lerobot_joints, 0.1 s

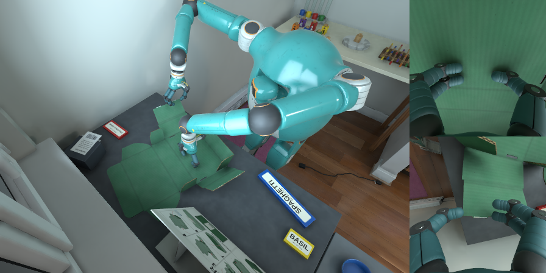R joints 84 94 -85 126 83 -62 42, 394 -326 99, 17 4 -99, 97 20 17, 46, tips 0 -32 130, 12 31 131, -12 31 131. L joints 107 15 -110 67 109 -57 -24, 490 -56 2, 2 -2 -100, 2 100 -2, 45, tips 0 31 129, 12 -32 130, -12 -31 130. Torso joints 467. Base. Camera 752 445 838, -36 -53 -77, -83 56 1
{"right_j1.pos": 83.8, "right_j2.pos": 94.0, "right_j3.pos": -84.6, "right_j4.pos": 126.3, "right_j5.pos": 83.2, "right_j6.pos": -61.8, "right_j7.pos": 42.3, "right_grip.pos": 37, "right_thumb_x.pos": 0.0, "right_thumb_y.pos": -32.2, "right_thumb_z.pos": 129.6, "right_index_x.pos": 11.5, "right_index_y.pos": 31.2, "right_index_z.pos": 130.7, "right_middle_x.pos": -11.5, "right_middle_y.pos": 30.8, "right_middle_z.pos": 130.7, "left_j1.pos": 106.9, "left_j2.pos": 15.4, "left_j3.pos": -109.8, "left_j4.pos": 67.4, "left_j5.pos": 108.9, "left_j6.pos": -56.6, "left_j7.pos": -23.8, "left_grip.pos": 36, "left_thumb_x.pos": 0.0, "left_thumb_y.pos": 31.1, "left_thumb_z.pos": 128.8, "left_index_x.pos": 11.5, "left_index_y.pos": -31.8, "left_index_z.pos": 130.2, "left_middle_x.pos": -11.5, "left_middle_y.pos": -30.5, "left_middle_z.pos": 130.4, "t1.pos": 466.7, "forward.pos": 0.0, "left.pos": 0.0, "turn_left.pos": 0.0}

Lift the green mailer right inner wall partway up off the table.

{"right_j1.pos": 81.2, "right_j2.pos": 94.3, "right_j3.pos": -85.5, "right_j4.pos": 124.6, "right_j5.pos": 80.8, "right_j6.pos": -59.0, "right_j7.pos": 43.8, "right_grip.pos": 34, "right_thumb_x.pos": 0.0, "right_thumb_y.pos": -29.1, "right_thumb_z.pos": 129.1, "right_index_x.pos": 11.5, "right_index_y.pos": 31.3, "right_index_z.pos": 130.6, "right_middle_x.pos": -11.5, "right_middle_y.pos": 31.1, "right_middle_z.pos": 130.8, "left_j1.pos": 105.9, "left_j2.pos": 13.8, "left_j3.pos": -110.9, "left_j4.pos": 65.8, "left_j5.pos": 108.1, "left_j6.pos": -56.3, "left_j7.pos": -23.8, "left_grip.pos": 45, "left_thumb_x.pos": 0.0, "left_thumb_y.pos": 32.3, "left_thumb_z.pos": 131.5, "left_index_x.pos": 11.5, "left_index_y.pos": -48.8, "left_index_z.pos": 137.2, "left_middle_x.pos": -11.5, "left_middle_y.pos": -33.0, "left_middle_z.pos": 131.4, "t1.pos": 465.2, "forward.pos": 0.0, "left.pos": 0.0, "turn_left.pos": 0.0}
